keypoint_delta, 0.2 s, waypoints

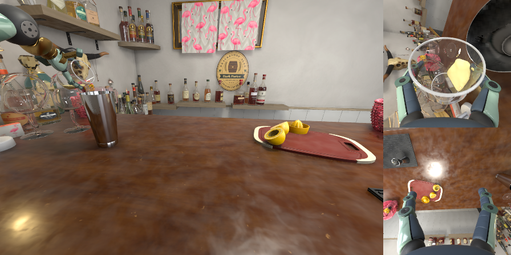R 132 -240 252, 0 100 0, -99 0 13, 83, tips 0 -50 96, 0 49 97. L -343 13 487, 0 56 83, 22 81 -55, 61, tips 0 36 96, 0 -36 97. Camera 236, 0 35 94, 100 0 0

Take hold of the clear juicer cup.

R500500499500500501500500501 L509502505479484512525501495t500479498i500534493
